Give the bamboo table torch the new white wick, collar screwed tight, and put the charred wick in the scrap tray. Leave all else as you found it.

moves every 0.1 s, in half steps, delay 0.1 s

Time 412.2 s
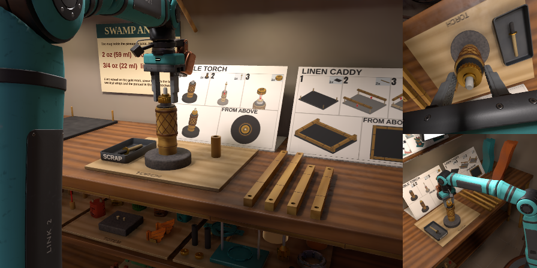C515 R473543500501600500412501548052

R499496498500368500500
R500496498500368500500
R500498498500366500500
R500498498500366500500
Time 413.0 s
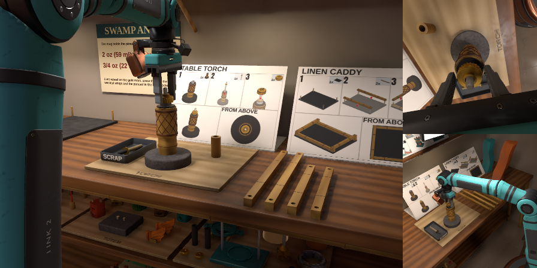C515 R473543500501600500460500408052

R499498498500404500500
R500498498500448500500
hold
hold
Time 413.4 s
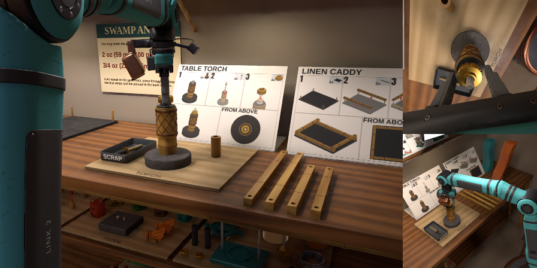C515 R473543500500600501512501401052

hold
R500498498500502500460
R500498498500500500460
R500498498500500500460
R500496498500500500490
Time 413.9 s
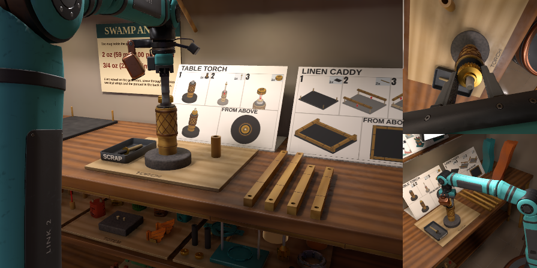C515 R473543500500600500512500401042

R500496498500504500490
R500498498500538500490
R500498498500582500500
R500498498500616500500
